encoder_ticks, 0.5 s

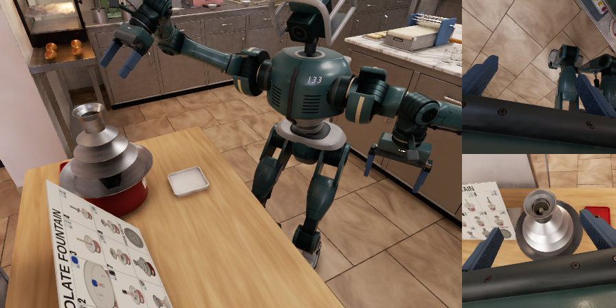R joints 127 54 -87 91 -106 90 47, 554 -342 414, 74 -18 -64, -24 -97 0, 110. L joints 147 93 -124 133 -76 108 -137, 279 359 151, 0 0 -100, 0 -100 0, 110. Torso joints 292. Base. Camera 1003 349 668, -66 -47 -58, -56 83 -2
3491,2664,1056,3086,845,3067,2582,110,3720,3109,636,3566,1183,3277,493,110,292,0,0,2048

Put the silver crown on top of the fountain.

done
